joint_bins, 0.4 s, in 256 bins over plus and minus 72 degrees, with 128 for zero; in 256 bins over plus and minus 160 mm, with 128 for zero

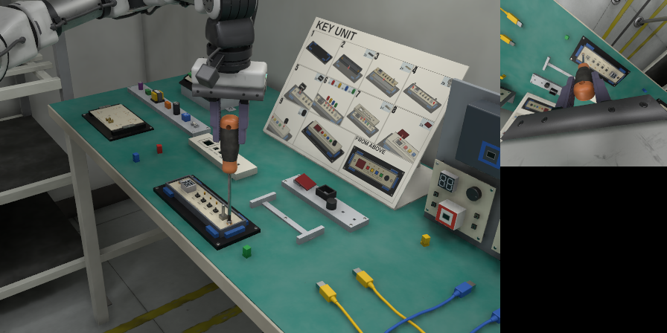R joints -21 97 78 119 79 98 34, 565 -259 199, 1 2 -100, -73 68 0, 31. Torso joints 641. Base. Camera 101 -936 602, 52 70 -49, 81 -59 2

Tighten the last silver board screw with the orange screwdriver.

128 124 125 129 131 130 215 50 127 128 128 128
